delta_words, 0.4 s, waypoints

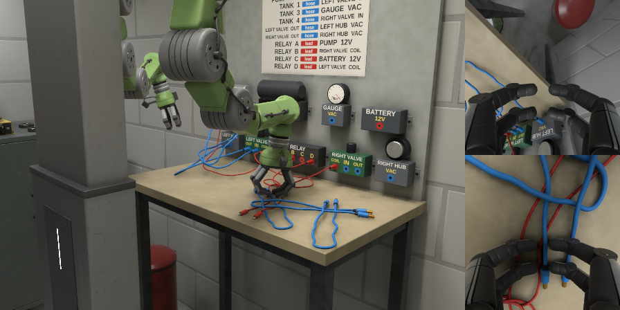R 113 395 1235, -12 99 -3, -98 -13 -17, 14, tips 19 -14 130, 18 16 130, -18 16 131, -18 -15 131. L -221 262 1674, 30 95 1, -6 0 100, 14, tips 19 15 131, 18 -15 130, -18 -15 131, -18 15 130. Base. Camera 395, 0 21 98, 100 0 0

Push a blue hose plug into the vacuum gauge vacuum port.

R right 1 down 1 open 2t500498501i500500500m500499500r500498500 L right 1 tipaway 0 open 1t500501500i500500500m500500500r500500500 B500500500
